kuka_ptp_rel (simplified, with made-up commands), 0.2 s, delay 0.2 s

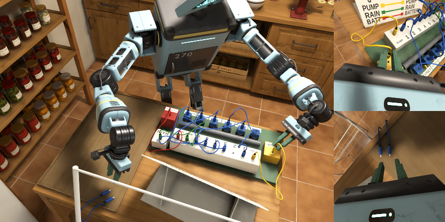R joints 104 46 -72 58 -121 89 76, 645 -510 95, 14 -31 -94, -92 -39 -1, 31. L joints 98 19 -47 38 -82 81 -71, 707 154 126, 13 -76 -64, -98 -17 1, 13. Torso joints 419. Base. Camera 1198 -462 1023, -65 19 -73, 28 96 1

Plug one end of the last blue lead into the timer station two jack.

R: PTP_REL {A1 -1.70, A2 -2.92, A3 -0.14, A4 -7.53, A5 -0.67, A6 -3.75, A7 0.18}
R: GRIP(27.7)
L: PTP_REL {A1 -1.36, A2 1.09, A3 0.09, A4 1.94, A5 0.14, A6 -0.43, A7 0.21}
L: GRIP(0.0)
